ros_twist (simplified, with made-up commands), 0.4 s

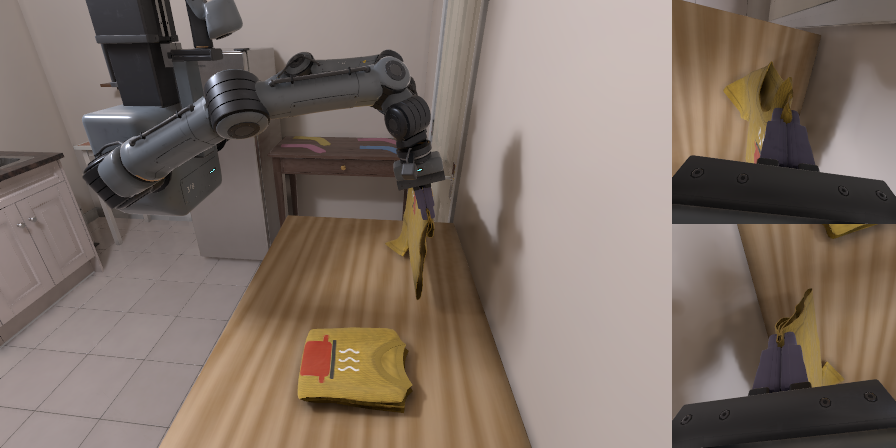R 696 -179 282, 29 0 -96, -96 0 -29, 5. L 696 208 282, 28 0 -96, 96 0 28, 4. Base. Camera 592 -886 624, -12 87 -47, 99 13 -2

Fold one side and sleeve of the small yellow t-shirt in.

right_twist: {linear: {x: 0.068, y: 0.000, z: 0.085}, angular: {x: 0.00, y: -0.21, z: 0.00}}
right_gripper: {position: 0.000}
left_twist: {linear: {x: 0.068, y: 0.001, z: 0.085}, angular: {x: 0.01, y: -0.22, z: 0.00}}
left_gripper: {position: 0.000}
cmd_vel: {linear: {x: 0.000, y: 0.000}, angular: {z: 0.000}}
